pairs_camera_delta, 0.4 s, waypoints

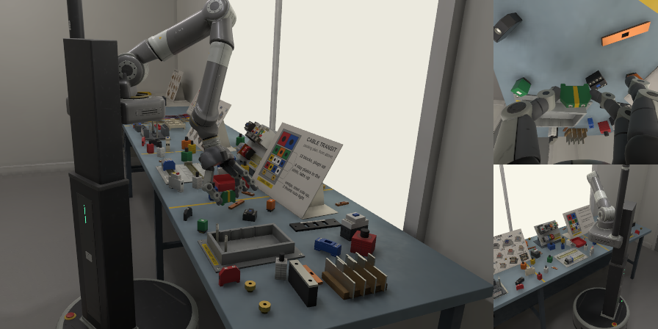R -67 105 1434, 28 96 9, 78 -28 56, 49, tips 0 -38 175, 30 96 176, 0 35 177, -30 98 175. Base. Camera 608, 3 -96 -29

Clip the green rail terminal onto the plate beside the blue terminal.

position x=+14 y=-74 z=+71 rotation rx=+0.0 ry=+1.5 rz=+0.3 grip=-15 thumb thumb_x=+0 thumb_y=+29 thumb_z=-9 index index_x=+0 index_y=-1 index_z=+1 middle middle_x=+0 middle_y=-41 middle_z=-16 ring ring_x=+0 ring_y=-3 ring_z=+1 | base forward=+0 left=+0 turn_left=+0.0
